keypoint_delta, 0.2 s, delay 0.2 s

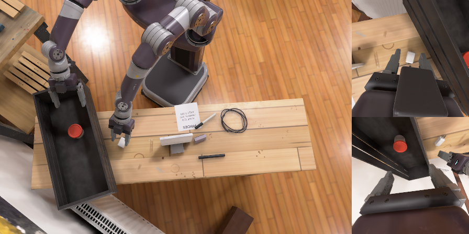R -435 1066 334, 3 79 -61, 100 0 5, 94. L -253 1195 207, -19 82 -54, -94 0 33, 52. Camera 2194, -1 97 25, 100 1 0

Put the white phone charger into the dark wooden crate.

R500500500500500499500500499 L546425510473500498559500494
